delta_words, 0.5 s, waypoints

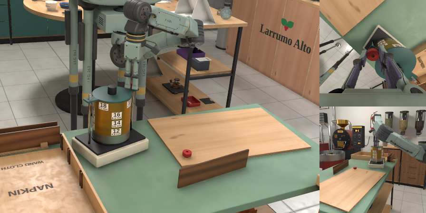R -46 566 1388, 0 100 0, -24 0 -97, 30. Base. Camera 805, 3 42 90, 100 -8 0

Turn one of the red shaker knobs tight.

R left 1 near 1 cw 59 close 29 B500500500
